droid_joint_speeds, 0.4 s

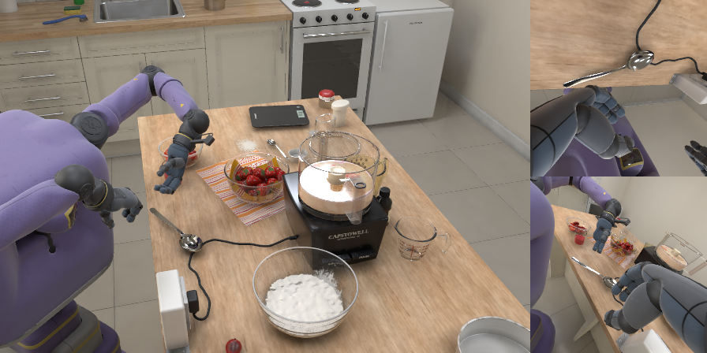R joints 120 22 -89 103 -62 56 -170, 396 47 215, -20 5 -98, 27 96 0, 27, tips 17 19 106, 26 62 107, 7 62 107. L joints 59 102 -51 130 -30 64 -70, 328 264 168, 3 -100 5, 10 5 99, 34, tips 17 -15 106, 26 -65 107, 7 -65 107. Torso joints 296. Camera 1150 -587 948, -42 72 -55, 86 51 0

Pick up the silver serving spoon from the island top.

[0.00, 0.00, 0.00, 0.00, 0.00, 0.00, 0.00, 0.66, 0.000, 0.000, 0.000, 0.000, 0.000, 0.000, 0.000, 0.000, 0.000, 0.36, -0.11, -0.32, 0.03, -0.71, 0.43, -0.10, 0.58, 0.000, 0.000, 0.000, 0.000, 0.000, 0.000, 0.000, 0.000, 0.000, -0.001]
